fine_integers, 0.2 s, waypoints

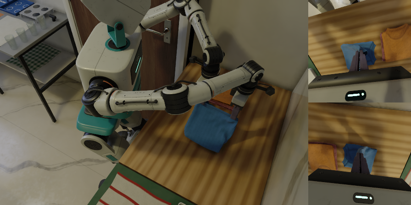R 585 -96 161, 0 0 -100, -39 -92 0, 2. L 450 -33 161, 0 0 -100, 41 91 0, 4. Base. Camera 364 -786 1013, -12 63 -77, 98 18 -1
58512,-9602,16148,30770,-6276,-35,227,44983,-3319,16119,6600,30705,55,364,0,0,0

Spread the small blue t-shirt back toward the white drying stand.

58056,-10706,17882,30745,-6407,-24,184,44438,-4281,17824,6484,30750,75,490,1,-1,5
